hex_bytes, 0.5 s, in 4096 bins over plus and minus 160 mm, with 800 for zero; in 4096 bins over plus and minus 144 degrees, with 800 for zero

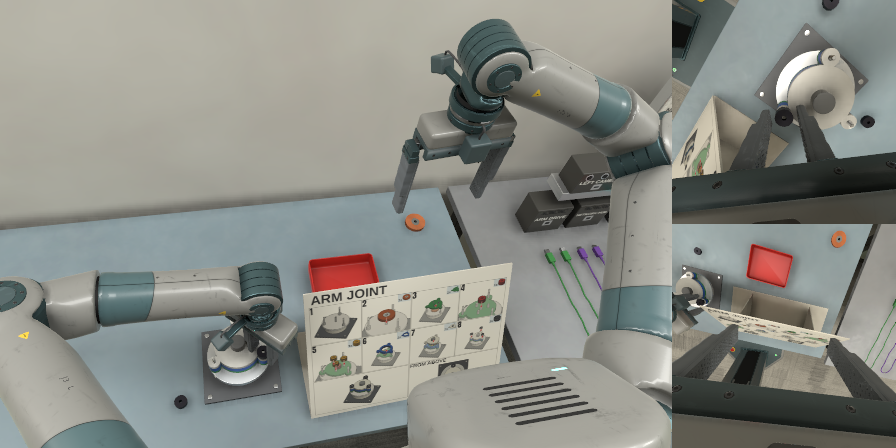R 221 609 514, 0 100 0, 96 0 29, 128. L -59 968 386, 0 100 0, -84 0 54, 37. Base. Camera 1079, 7 80 59, 100 -9 0

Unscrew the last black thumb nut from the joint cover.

800800800800800800000800800800800800858B67800800800
